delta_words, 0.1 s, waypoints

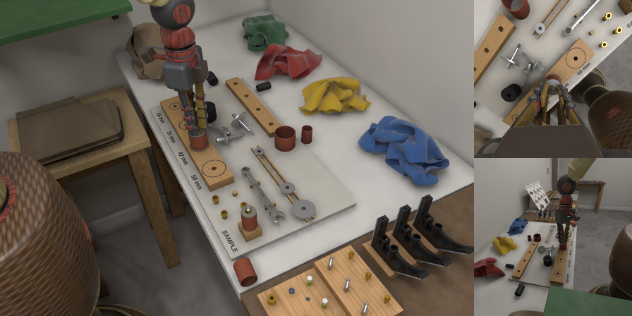R -142 603 752, 1 100 0, -33 0 -95, 20. Base. Camera 705, -5 69 72, 100 7 0

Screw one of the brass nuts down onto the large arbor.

R away 1 ccw 28 B500500500
